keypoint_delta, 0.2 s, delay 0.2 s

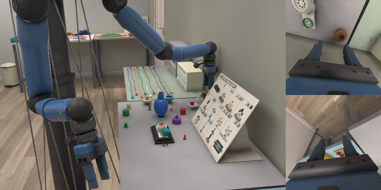R -148 528 744, 22 94 -26, 42 15 90, 52. L 376 522 1646, 0 100 0, -16 0 99, 62. Base. Camera 623, -1 33 94, 100 3 0

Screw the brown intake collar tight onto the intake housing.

R499527500500500500500500500 L500528501 B500500500
